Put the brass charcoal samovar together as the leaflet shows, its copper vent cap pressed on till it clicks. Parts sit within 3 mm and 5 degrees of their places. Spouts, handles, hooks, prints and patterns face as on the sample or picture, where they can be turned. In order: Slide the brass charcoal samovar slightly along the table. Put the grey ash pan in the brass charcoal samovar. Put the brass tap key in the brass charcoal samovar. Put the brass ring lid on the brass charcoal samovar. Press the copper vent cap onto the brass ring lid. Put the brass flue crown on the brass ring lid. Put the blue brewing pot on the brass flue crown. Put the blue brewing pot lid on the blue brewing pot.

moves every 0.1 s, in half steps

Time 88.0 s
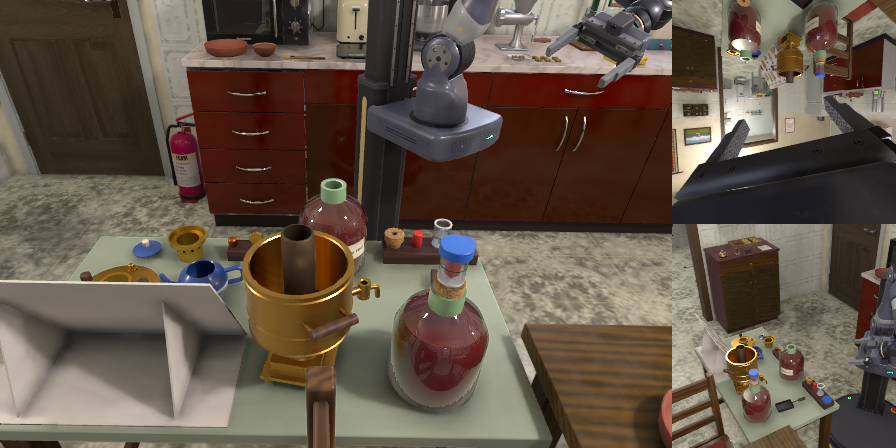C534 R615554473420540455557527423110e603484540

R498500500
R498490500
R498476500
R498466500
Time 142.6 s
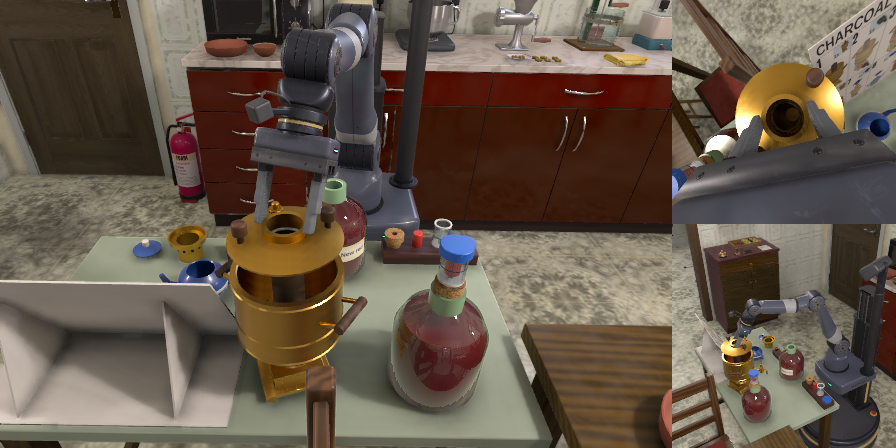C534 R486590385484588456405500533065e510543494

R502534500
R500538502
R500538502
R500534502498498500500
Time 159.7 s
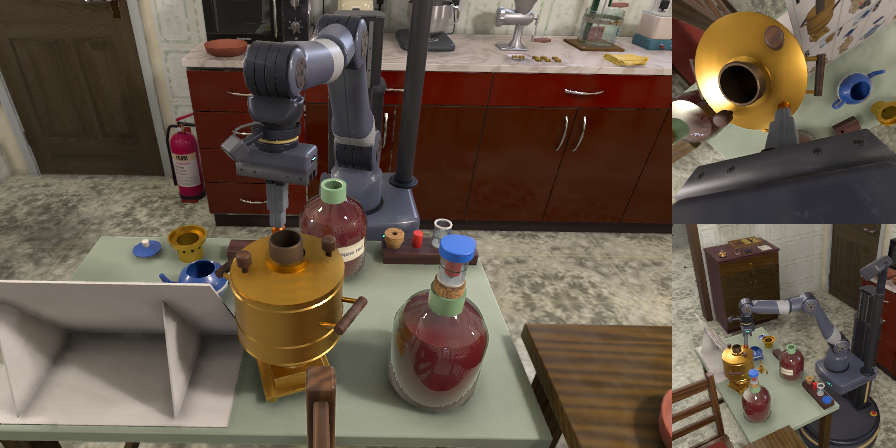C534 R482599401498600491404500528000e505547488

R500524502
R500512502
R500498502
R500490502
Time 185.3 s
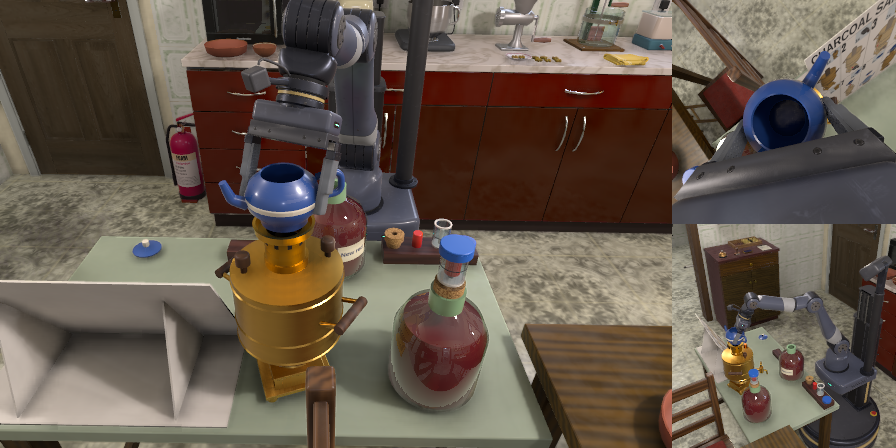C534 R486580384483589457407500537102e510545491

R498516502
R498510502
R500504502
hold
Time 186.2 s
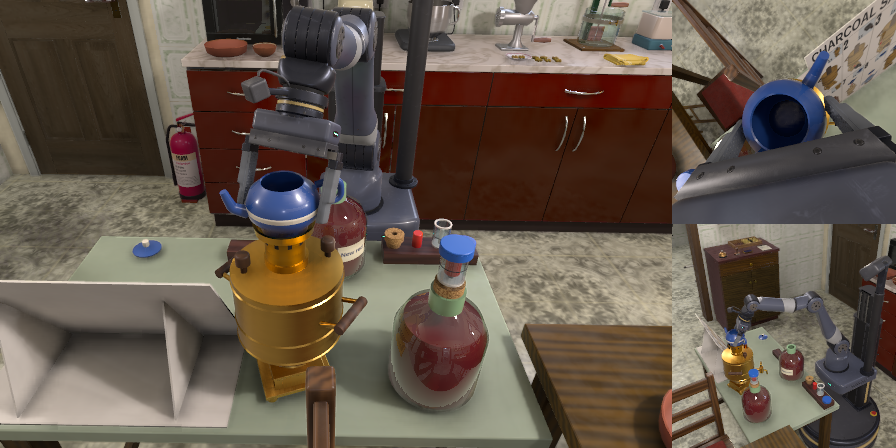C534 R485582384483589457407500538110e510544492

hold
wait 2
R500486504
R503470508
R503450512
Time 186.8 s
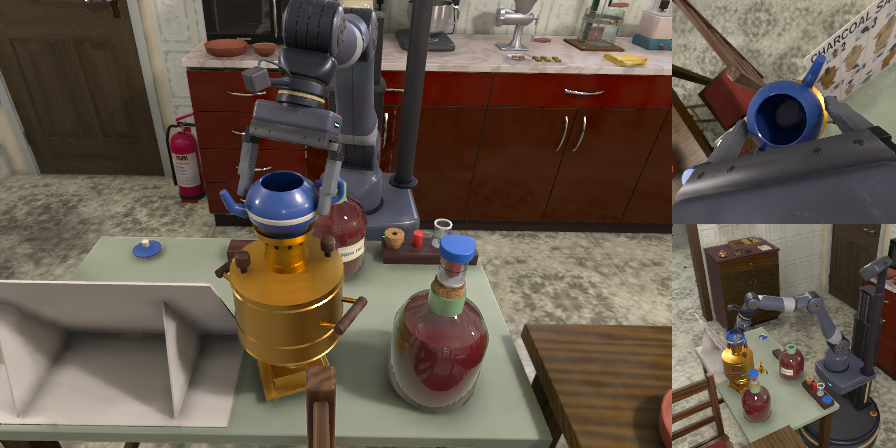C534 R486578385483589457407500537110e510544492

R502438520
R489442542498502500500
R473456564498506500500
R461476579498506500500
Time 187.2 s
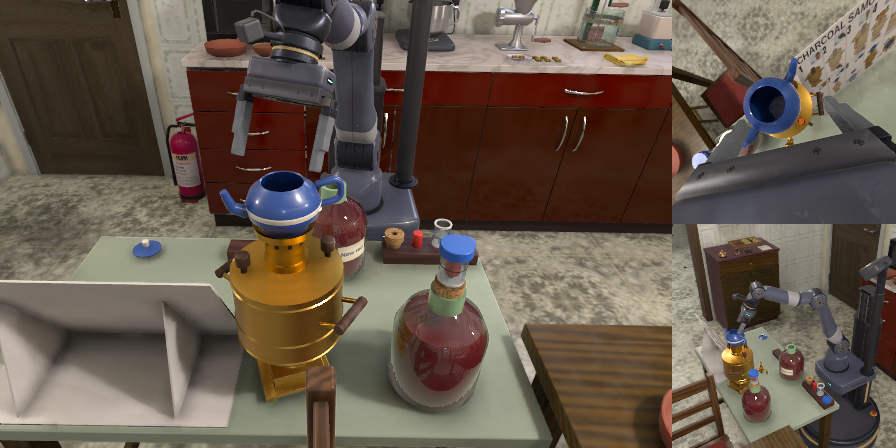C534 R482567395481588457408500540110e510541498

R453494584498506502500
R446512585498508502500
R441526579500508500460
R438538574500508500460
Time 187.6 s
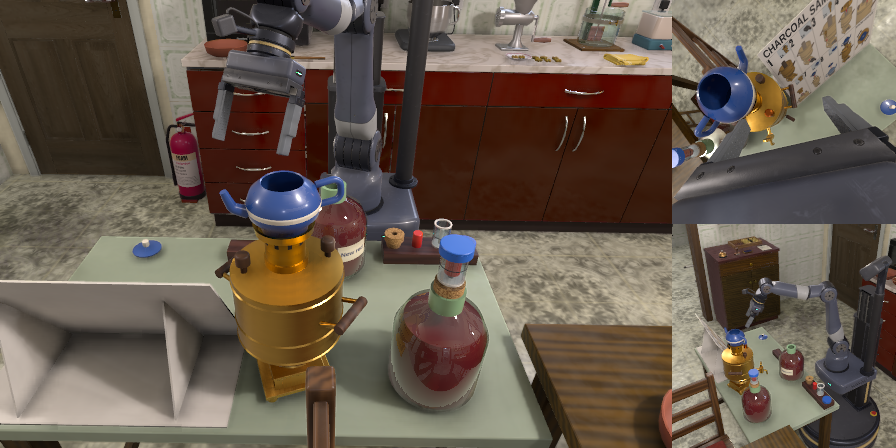C534 R469571412479587456411500545103e511535514

R437548568498508502460
R435554564498506502460
R436558558498506502460
R436562552498508502460
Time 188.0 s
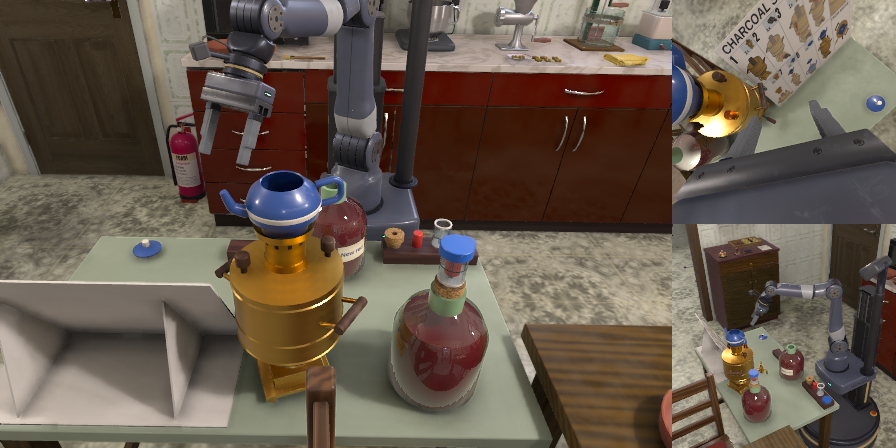C534 R455583425475586456413500549067e512534524

R437564550498508502463
R439564547498508502500
R439566547498508502500
R437568546500506500500
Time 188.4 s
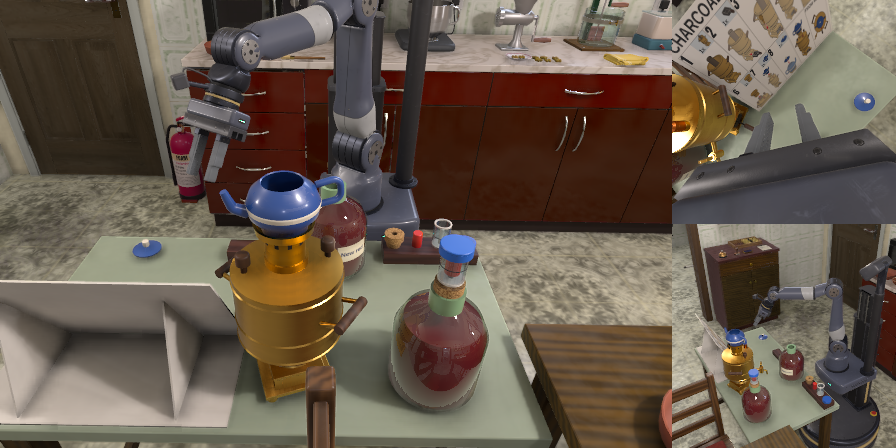C534 R441598436472585456416500554034e511533526

R437568546500506500500
R437568548498508502500
R437566548498508502500
R437566546498506502500
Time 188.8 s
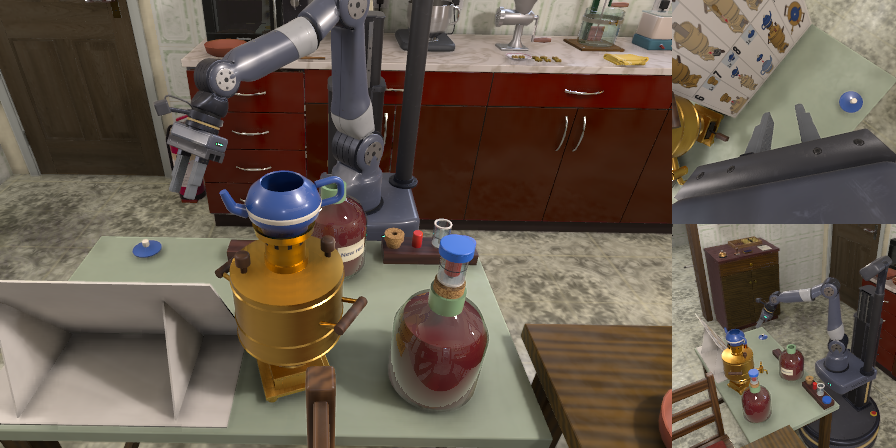C534 R427613445469585456419501558034e506534524

R437568546498506502500
R437568548498508502500
R439566545498508502500
R439566545498508502500
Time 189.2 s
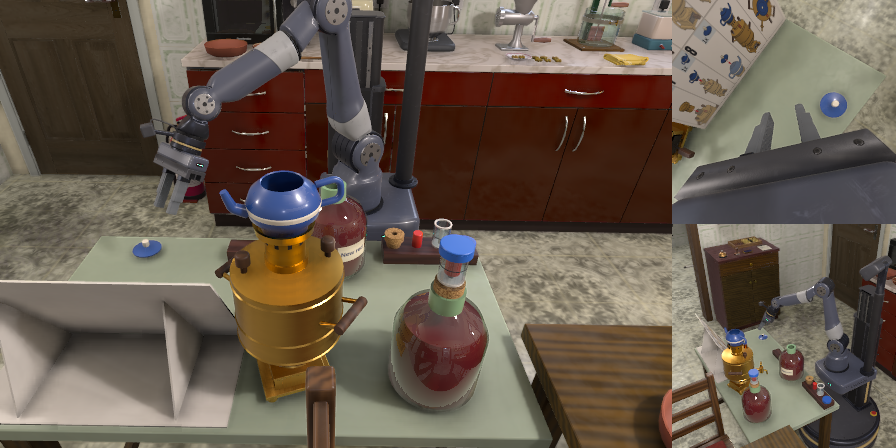C534 R412628455466583457422501563034e496537521

R437568548500508502500
R439566547500506502500
R439566547498506502500
R443560543498508502500
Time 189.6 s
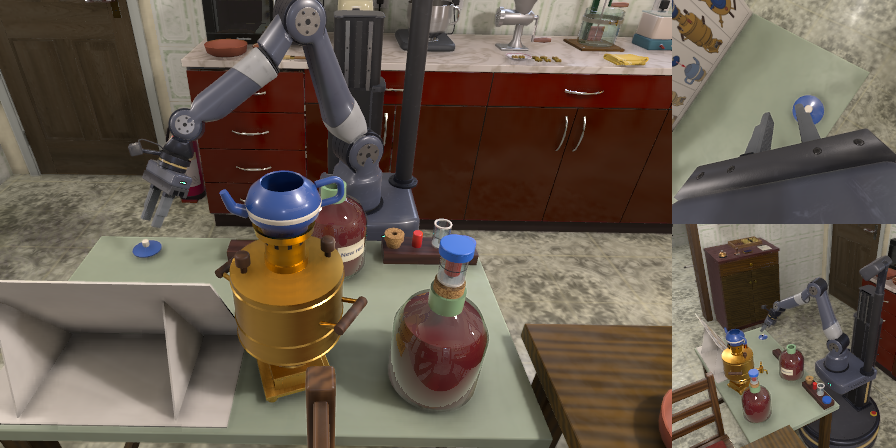C534 R399643465463583458425501566034e483542519

R452552536498506502500
R465538526500504502500
R478524517
R489510509500502502500
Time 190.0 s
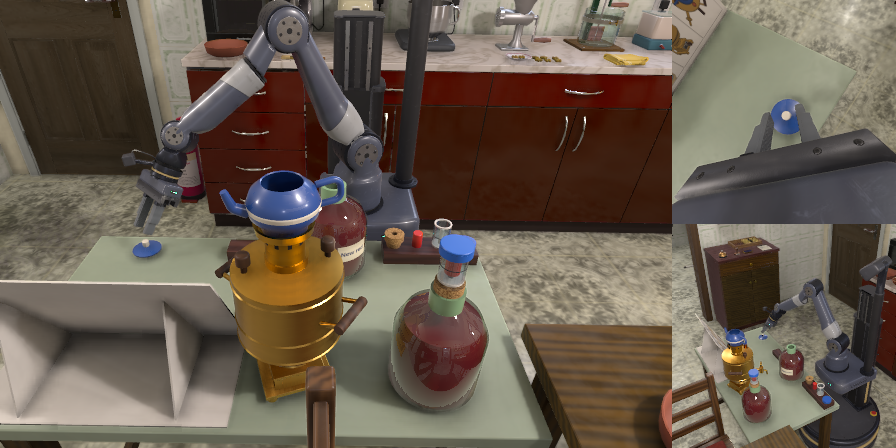C534 R391651470461582459427500568034e474546518

hold
R502498500
hold
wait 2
R504500498
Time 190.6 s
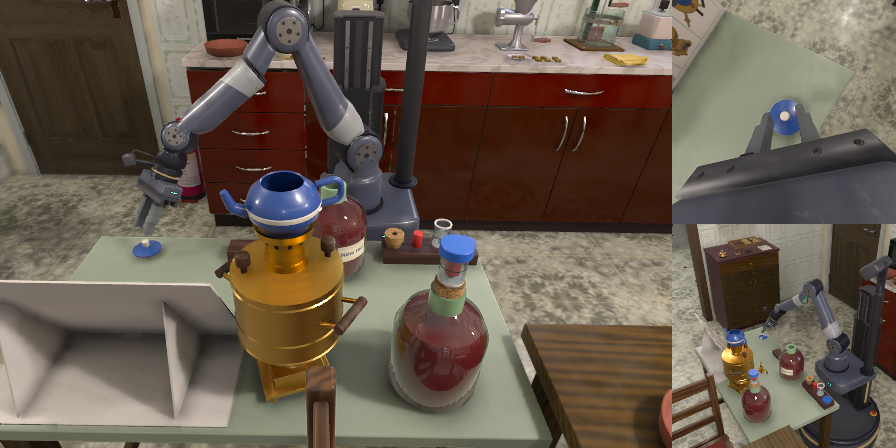C534 R391651470460582459427500569034e474546518

hold
hold
hold
R500506496
R499514494
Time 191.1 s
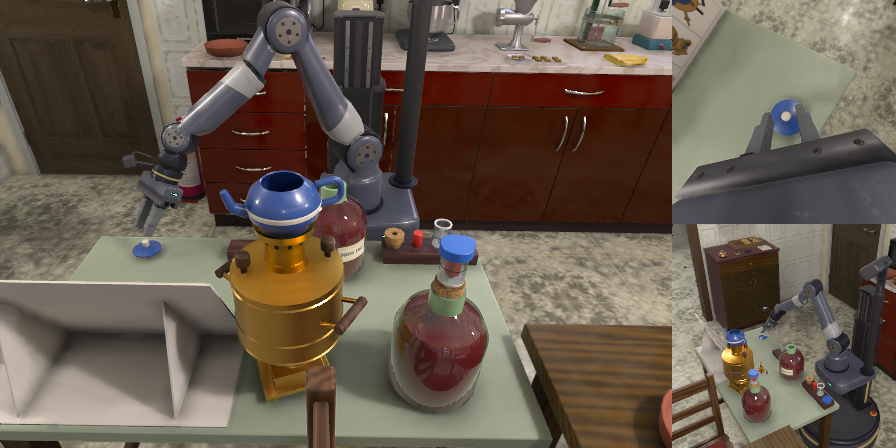C534 R391651470460582459427500569034e473546518

R499526494
R497532494
R497528494
R498520496
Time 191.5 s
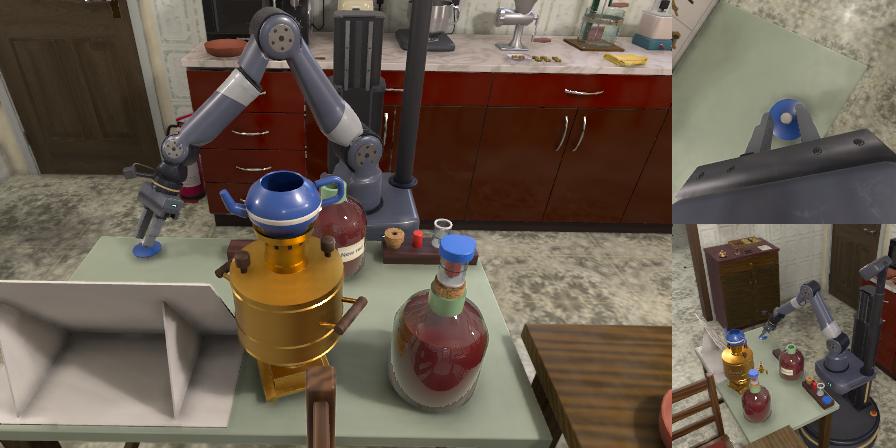C534 R391658468460582459427500569034e469549516

hold
hold
hold
R500500502500500500466
hold
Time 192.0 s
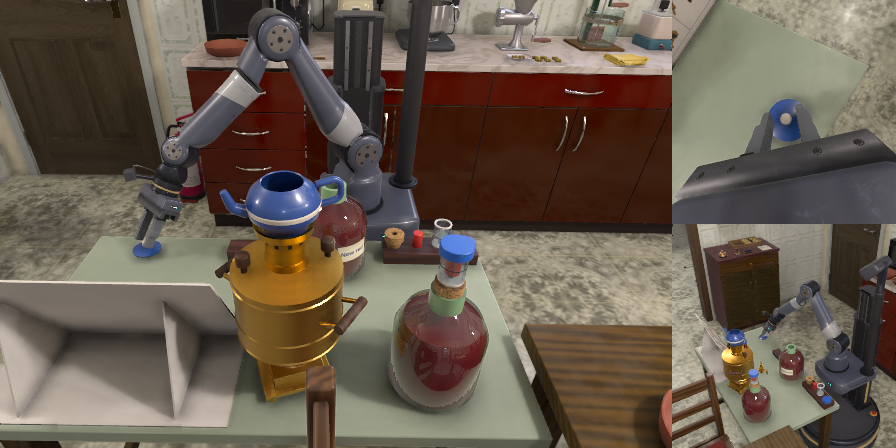C534 R391659468460582459427500569034e469550516

hold
hold
hold
hold
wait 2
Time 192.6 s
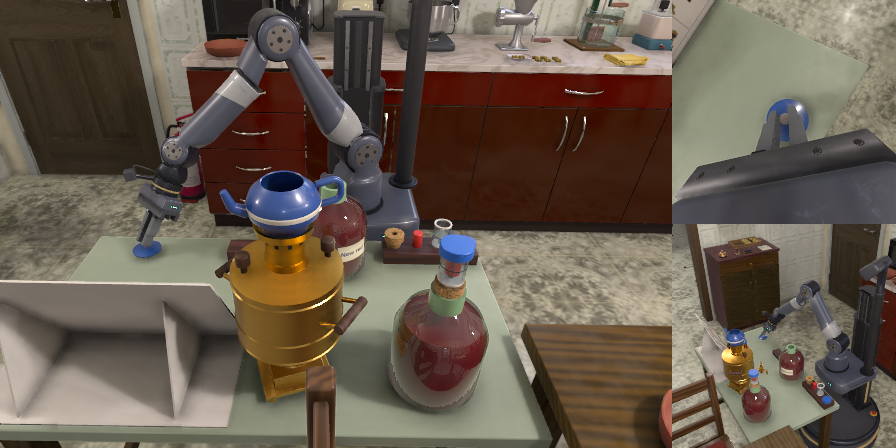C534 R391659468460582459427500569014e469550516

R502486498
R505470495
R516452486500496500500
R529440474500492500500
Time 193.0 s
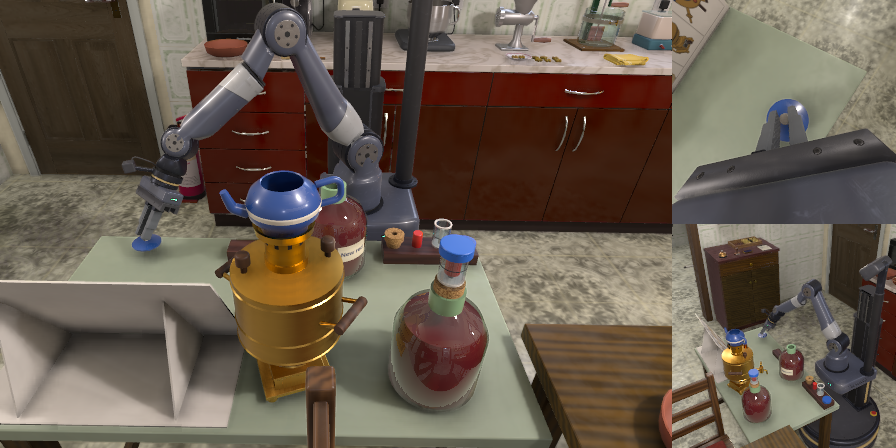C534 R392653467461582458427500568014e472547516

R542430463500490500500
R549426456500488500500
R553424452500488500500
R553422452500488500500
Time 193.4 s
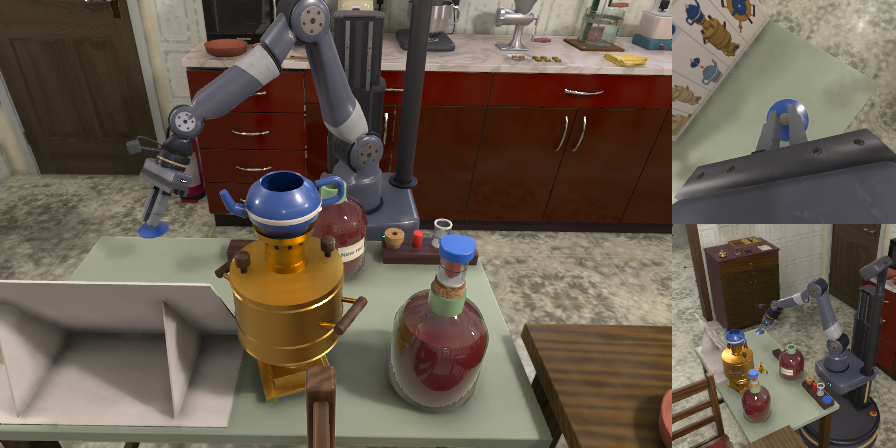C534 R404635456465582455421499561014e485541518

R553422452500486500500
R553424452498486498500
R553424452498488498500
R553424452500488500500
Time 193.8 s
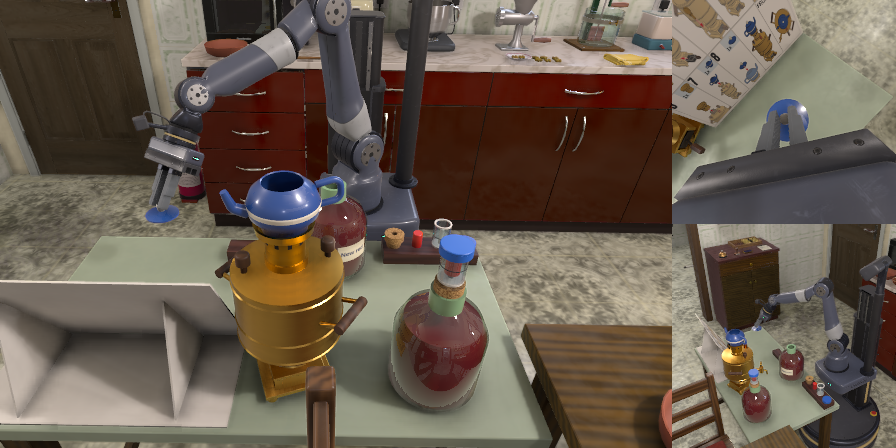C534 R416618446470582451415500553014e496537520

R553426452500486500500
R553424452500486500500
R553424452500488500500
R551424454500488500500
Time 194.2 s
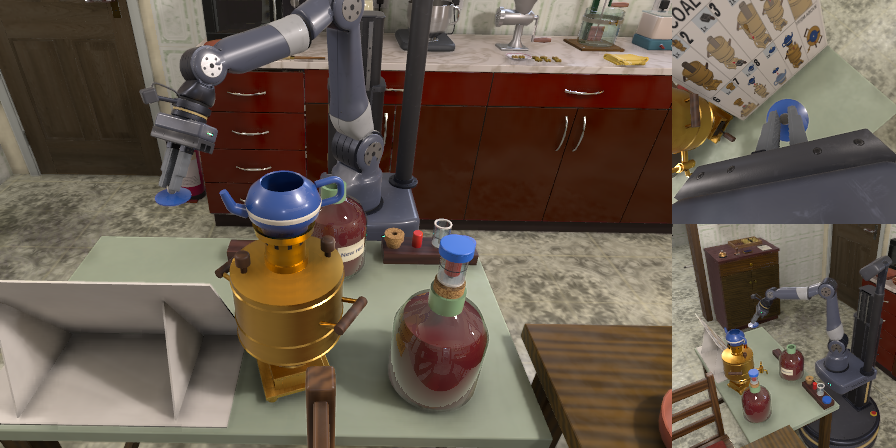C534 R428602435474582449410499544014e503535522

R551424454498486500500
R553422452498486498500
R553426452500488498500
R553424452500488500500
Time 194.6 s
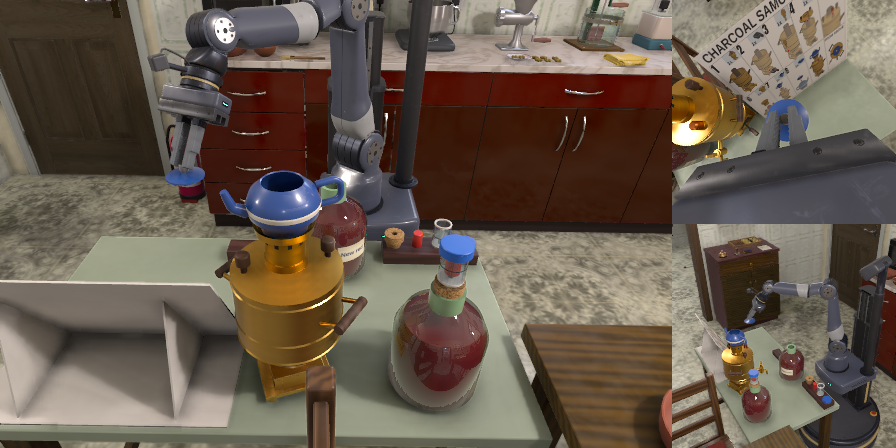C534 R439585425480582447406500535014e506535522

R553424452500486500500
R553424452500486500500
R554426449498488500500
R558428449498488500500
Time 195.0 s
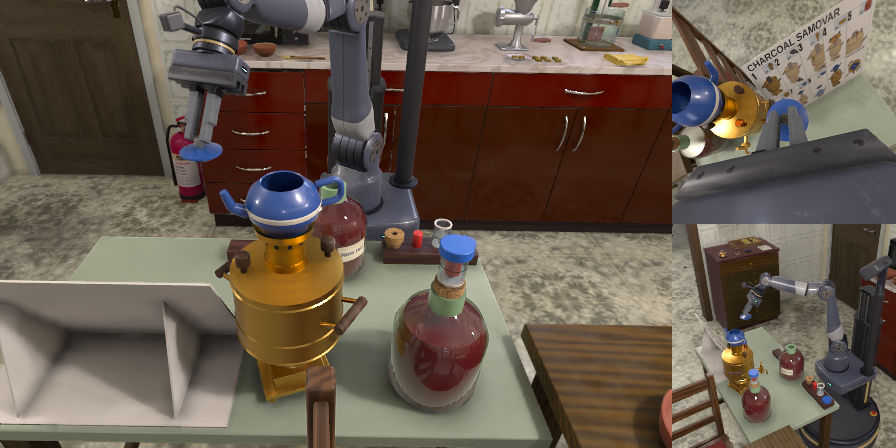C534 R452568414485582445404500526014e506535518

R558436447500486500500
R562442442500486500500
R567450438498486498500
R571462437498486498500
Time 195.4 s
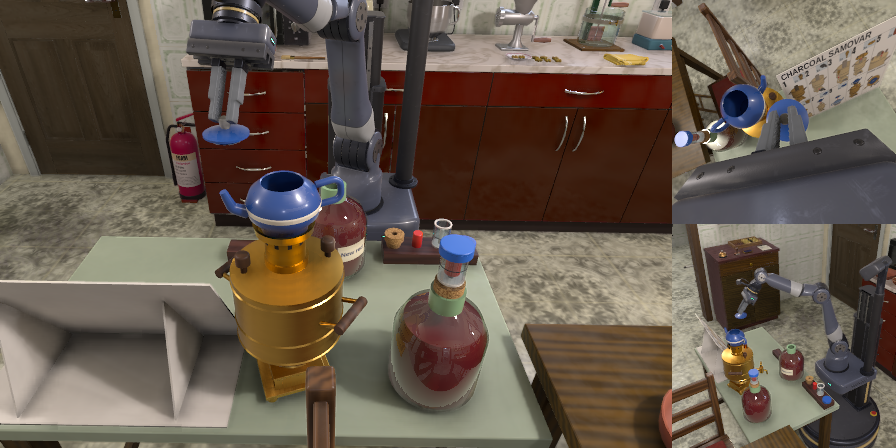C534 R466556401491582444401500516014e505538508

R573482433500486500500
R574502431500486500500
R565514438498488500500
R556516449498488500500
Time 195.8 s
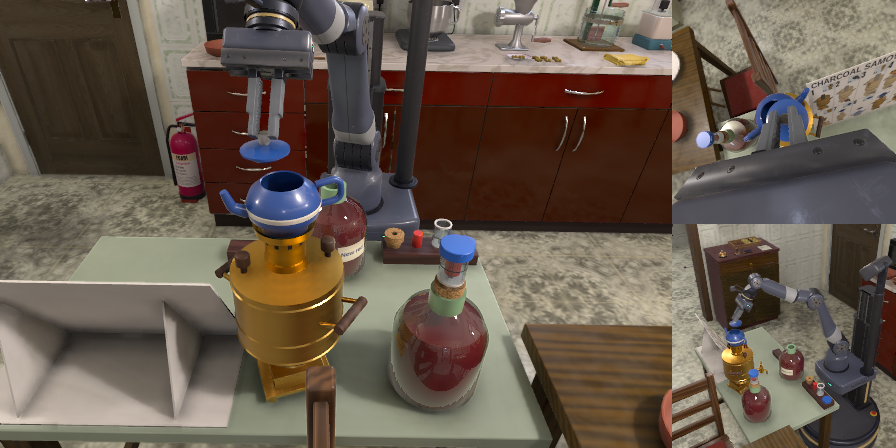C534 R482557387496582443400499506014e506542496

R538518467500490500500
R520518484500494498500
R509510495
R502502500
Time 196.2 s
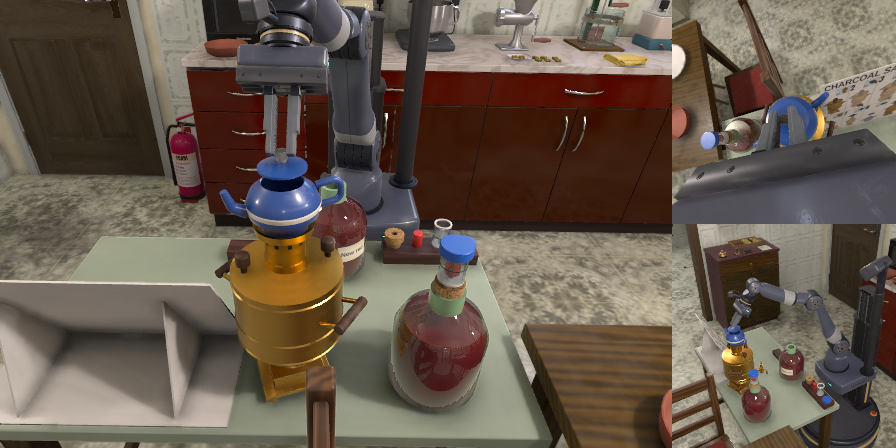C534 R487560384499582443400500502014e507544493

hold
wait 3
R498498504
hold
hold
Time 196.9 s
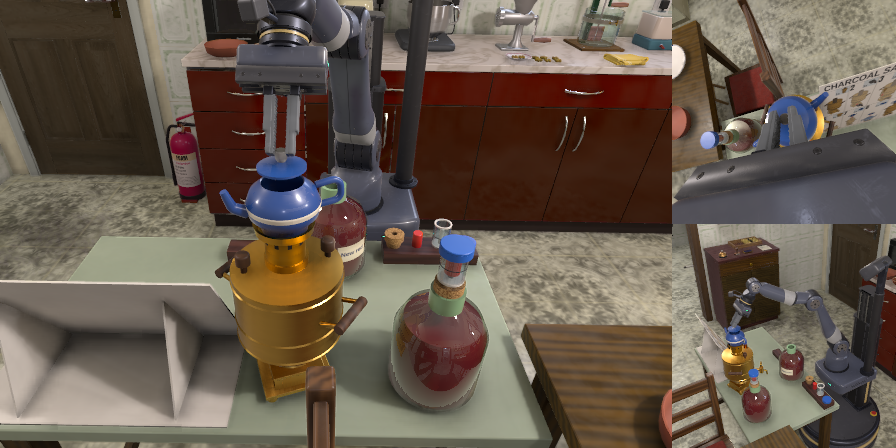C534 R486560384499582443400500502014e507544494

hold
R498510502500500502500
R500522502
R500524502
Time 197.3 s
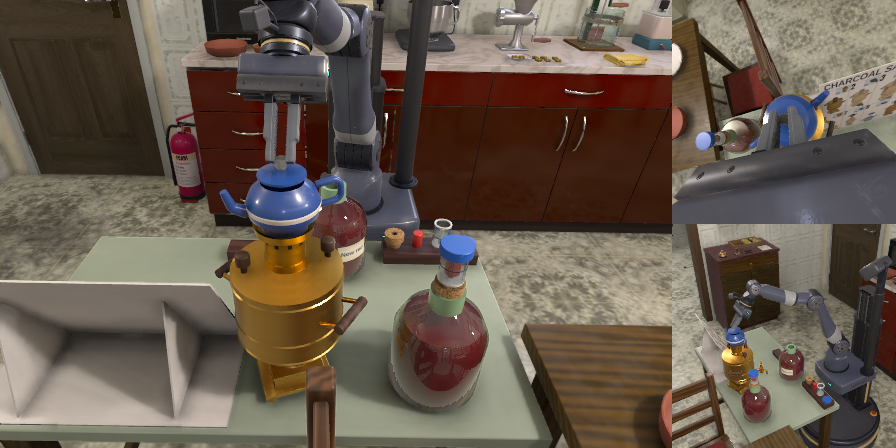C534 R486564384498582443400499502014e507543495

R500518502
hold
R500502502
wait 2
R500500500500500500516
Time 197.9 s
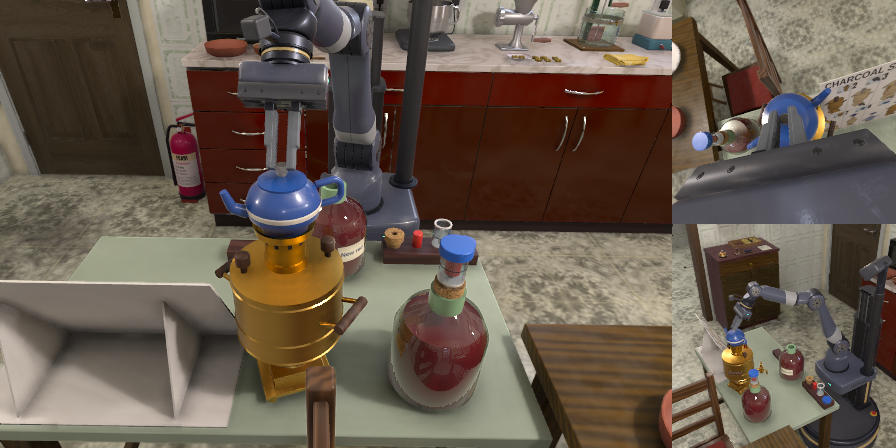C534 R486566384498582443400499502014e507542496

hold
hold
hold
hold
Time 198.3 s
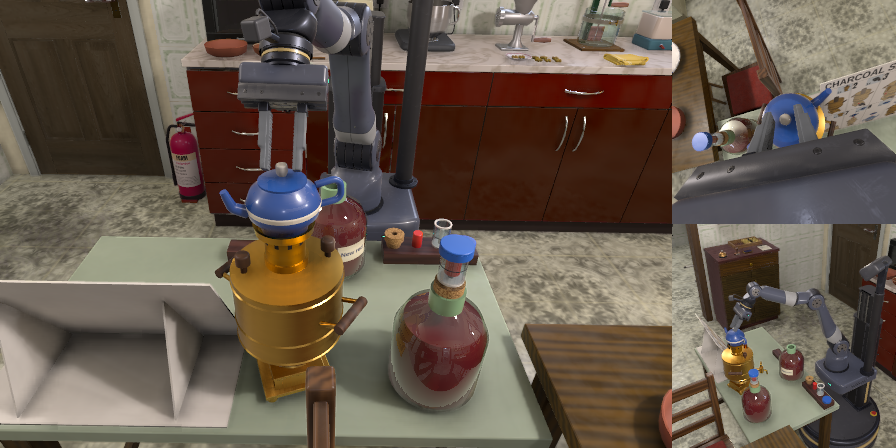C534 R486566384498582443400499502030e507543496

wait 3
R498488504
R499476510
R501468526
R503464544
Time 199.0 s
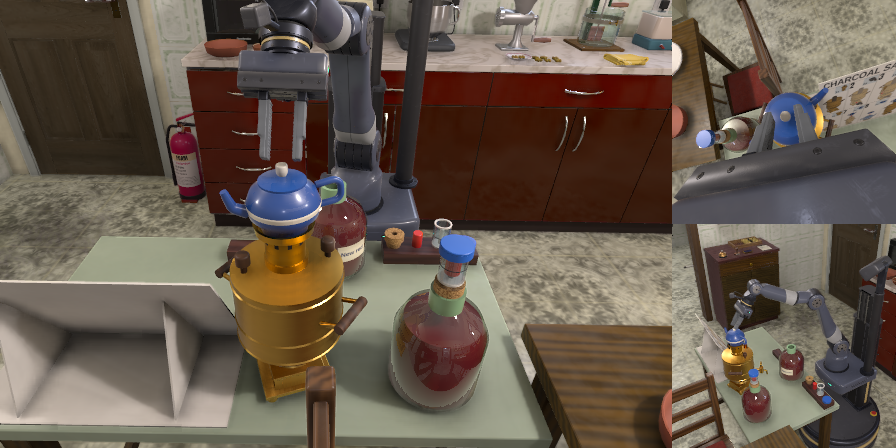C534 R486562386498582443400499502030e508542497

R503472564
R503484578
R502488584
R504490584
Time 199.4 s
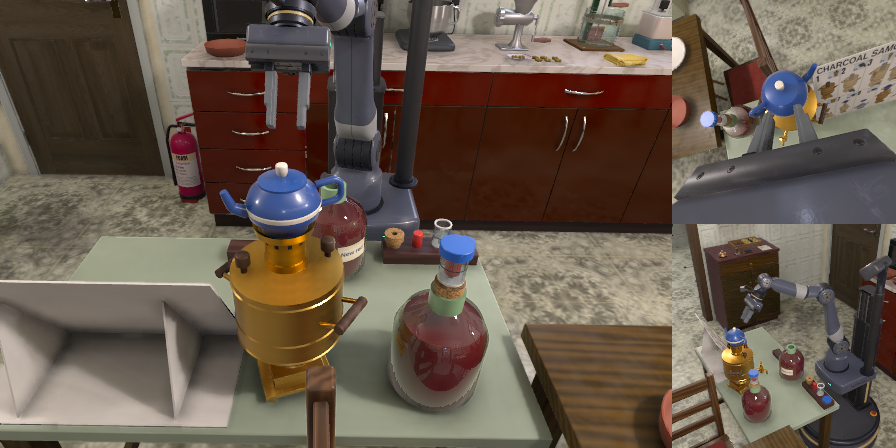C534 R487557402498582443400499502030e511536513

R503492576
R503492564
R501494546
R500496530
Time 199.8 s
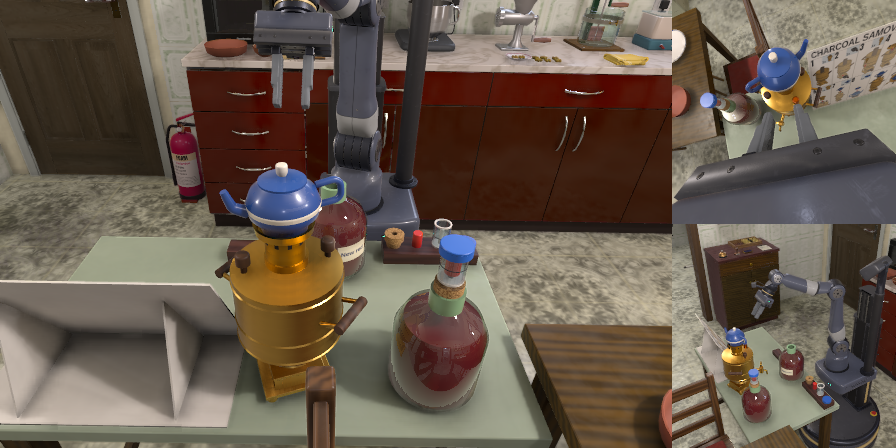C534 R487555416498582443400499502030e515533526

R500500516
hold
hold
hold
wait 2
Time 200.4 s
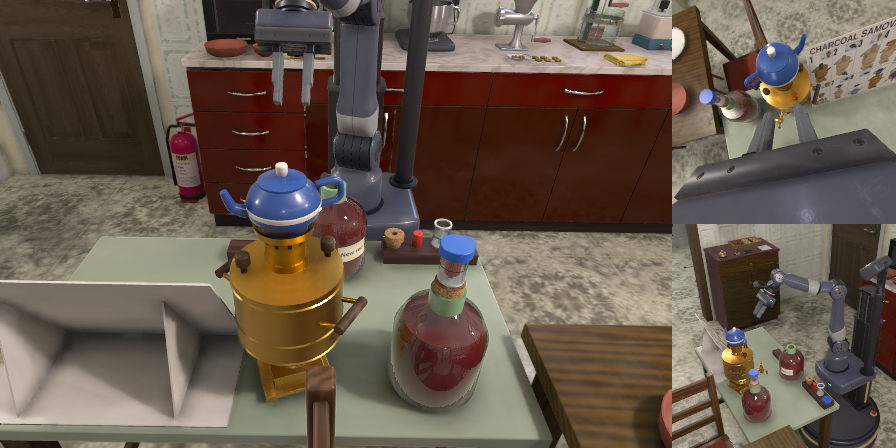C534 R487555418498582443400499502030e515533527

R500498498
hold
hold
hold
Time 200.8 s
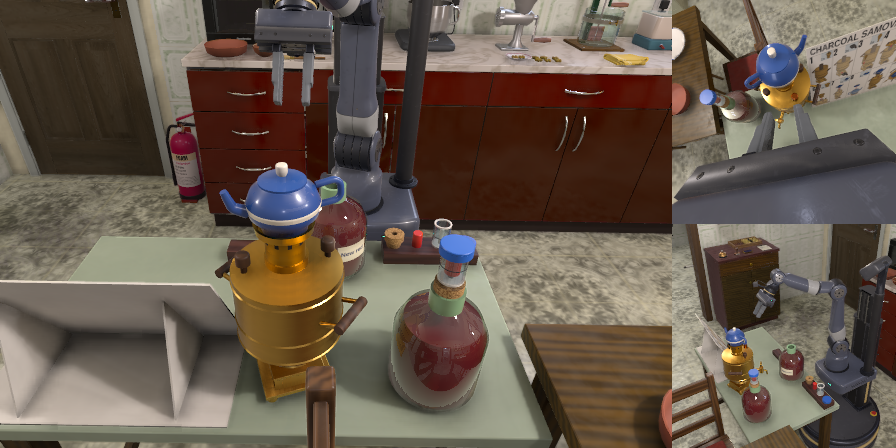C534 R487555417498582443400499502030e515533527

hold
hold
hold
hold
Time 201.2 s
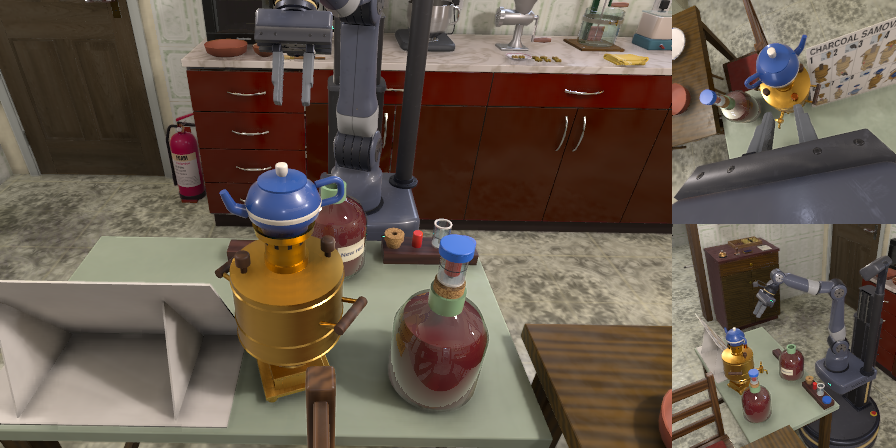C534 R487555417498582443400499502030e515533527

hold
hold
hold
hold
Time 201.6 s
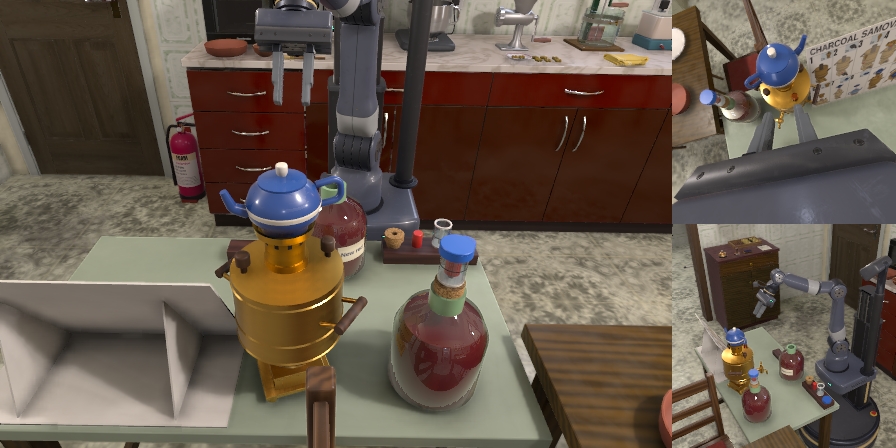C534 R487555417498582443400499502030e515533527

done
